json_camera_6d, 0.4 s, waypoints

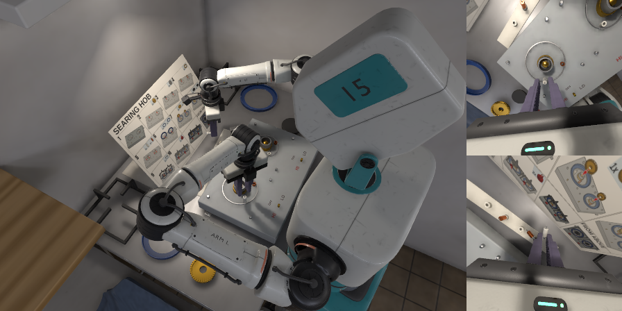R -75 -92 1263, 1 58 81, -16 -80 58, 11. L 32 108 1045, 1 58 81, 89 -37 26, 22. Base. Camera 1032, -1 -58 -81
{"right": {"position": [-0.075, -0.092, 1.263], "rotation": [-0.987, 0.134, -0.086, -0.159, -0.801, 0.577], "gripper": 0.011}, "left": {"position": [0.032, 0.108, 1.045], "rotation": [-0.455, -0.722, 0.521, 0.891, -0.374, 0.259], "gripper": 0.022}, "base": [0.000, 0.000, 0.000]}

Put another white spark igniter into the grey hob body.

{"right": {"position": [-0.037, -0.094, 1.252], "rotation": [-0.958, -0.190, 0.216, 0.281, -0.779, 0.560], "gripper": 0.000}, "left": {"position": [0.032, 0.109, 1.045], "rotation": [-0.455, -0.721, 0.522, 0.890, -0.374, 0.259], "gripper": 0.022}, "base": [0.000, 0.000, 0.000]}
